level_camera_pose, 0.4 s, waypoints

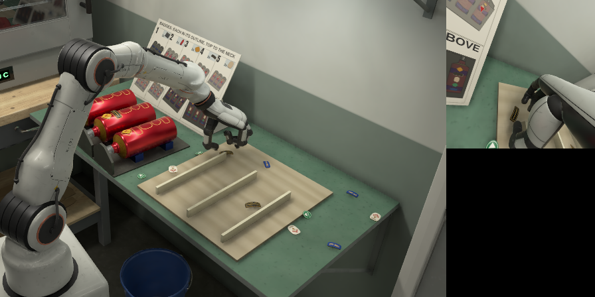R 77 918 1402, 3 100 -5, 97 -2 25, 31, tips 22 30 157, 23 103 159, 9 62 105, -14 57 94, -30 56 84. Base. Camera 949, 4 55 84, 100 -7 0
R519729600503600495597498525031t500500500i500500500m500500500r500500500l500500500 B500500500

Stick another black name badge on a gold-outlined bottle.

R519736600502600500597498525031
